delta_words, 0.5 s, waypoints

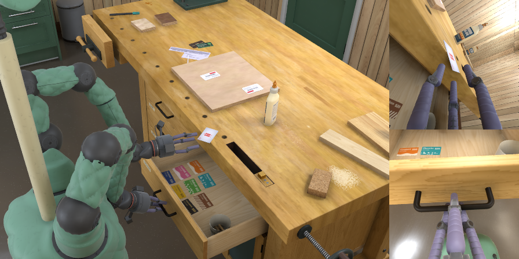R -124 1382 1250, 72 59 38, 67 -41 -62, 18. L 3 1135 1368, 93 4 35, 4 -100 2, 43. Camera 2038, 0 62 78, 100 -1 0

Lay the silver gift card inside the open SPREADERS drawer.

R left 6 down 1 near 2 tipaway 0 close 18 L right 26 down 3 away 15 tipaway 0
